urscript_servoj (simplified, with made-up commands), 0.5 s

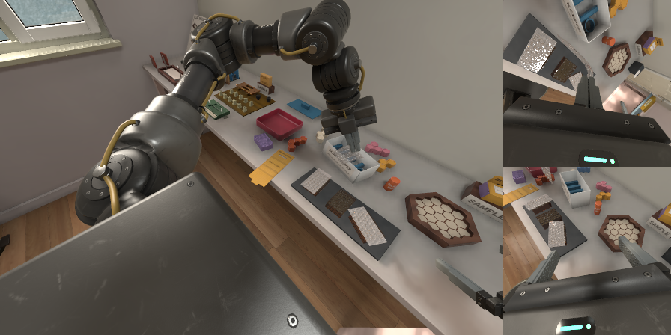R joints 64 51 -52 137 -61 -25 -87, 495 -141 148, 54 63 -56, 83 -50 23, 110. L joints 104 43 -84 113 -69 7 18, 545 163 202, 28 -44 -85, 46 -72 52, 1. Torso joints 682. Base. Camera 100 60 526, 42 51 -75, 77 -64 0
right: servoj([1.1162, 0.8888, -0.9135, 2.3969, -1.0733, -0.4322, -1.5145])
right: rq_move(0)
left: servoj([1.8208, 0.7466, -1.4676, 1.9782, -1.2087, 0.1250, 0.3224])
left: rq_move(253)
set_torso([0.682])
set_base([0.000, 0.000, 0.0000])

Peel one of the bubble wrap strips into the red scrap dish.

right: servoj([1.1151, 0.8890, -0.9135, 2.3960, -1.0726, -0.4326, -1.5158])
left: servoj([1.8213, 0.9444, -1.4738, 1.8981, -1.2821, 0.0417, 0.3653])
left: rq_move(255)
set_base([0.000, 0.000, -0.0002])
